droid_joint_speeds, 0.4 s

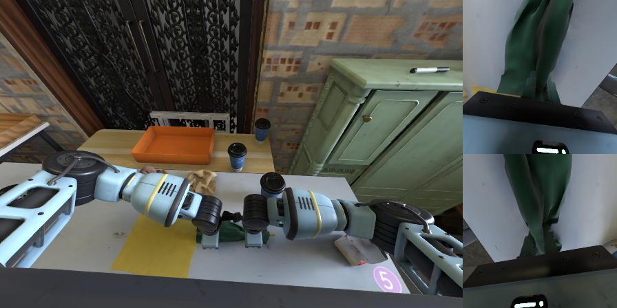R joints 77 23 -93 107 56 -84 -6, 348 -52 17, 0 0 -100, 100 5 0, 15. L joints 94 23 -115 112 63 -67 10, 339 76 15, 0 -1 -100, -100 -5 0, 15. Torso joints 460. Base. Head 3 45. Camera 161 4 629, 71 4 -71, 5 -100 0

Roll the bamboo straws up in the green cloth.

[0.00, -0.01, 0.00, -0.01, 0.00, -0.01, 0.01, 0.76, 0.00, 0.00, 0.00, -0.01, 0.01, 0.01, -0.01, 0.76, 0.000, 0.000, 0.000, 0.000, 0.00, 0.00]
